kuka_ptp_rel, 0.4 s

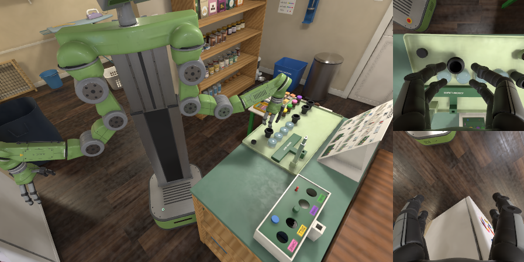R joints 74 -9 51 76 105 165 36, 189 -584 106, 0 0 -100, 100 -10 0, 126, tips 18 -74 147, 18 74 147, -18 74 147, -18 -74 147. L joints 87 -8 66 55 122 145 -26, 100 631 112, 0 1 -100, -49 87 1, 46, tips 19 31 146, 18 -31 147, -18 -31 147, -18 30 147. Torso joints 685. Base. Camera 813 79 853, -72 11 -69, 23 97 -8

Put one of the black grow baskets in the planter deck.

R: PTP_REL {A1 -0.02, A2 0.25, A3 -0.27, A4 -0.05, A5 0.09, A6 -0.10, A7 0.11}
L: PTP_REL {A1 -0.69, A2 -0.06, A3 -3.65, A4 2.23, A5 2.45, A6 -3.20, A7 3.15}
L: GRIP(45.7)
